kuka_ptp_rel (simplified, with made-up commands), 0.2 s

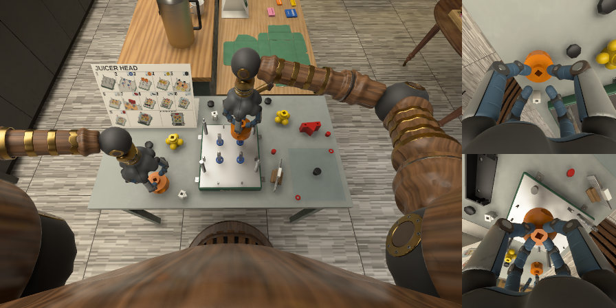R joints 34 67 -94 113 67 -96 -86, 565 -39 203, 0 0 -100, -97 26 0, 29, tips 0 -24 178, 25 0 178, 0 24 178, -23 0 178. L joints 73 86 -133 137 53 -65 -84, 377 318 104, 0 -1 -100, 92 39 0, 52, tips 0 36 179, 35 0 178, 0 -35 178, -35 0 179. Torso joints 462. Base. Head 0 64. Camera 99 2 885, 44 0 -90, 0 -100 0

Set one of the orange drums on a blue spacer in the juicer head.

R: PTP_REL {A1 -0.02, A2 -0.23, A3 -0.20, A4 -0.61, A5 0.20, A6 0.10, A7 -0.43}
R: GRIP(14.2)
